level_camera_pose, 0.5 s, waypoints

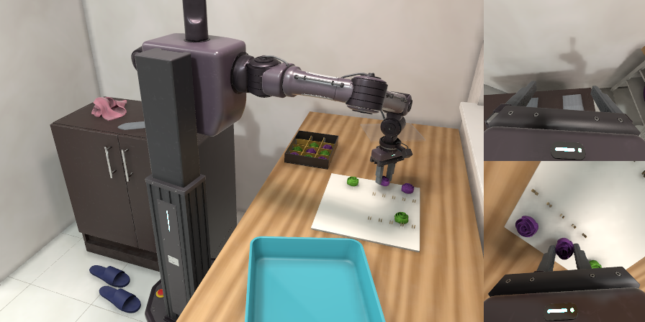R 488 753 1225, 0 100 0, -91 0 -41, 36. L -174 576 1886, 22 66 72, 88 18 -44, 110. Base. Camera 809, -1 48 88, 100 2 0
R622688556500600500409500459036 L456644721522566572588518456110 B500500500

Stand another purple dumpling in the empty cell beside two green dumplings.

R607677577500600500412500453035 L456644722
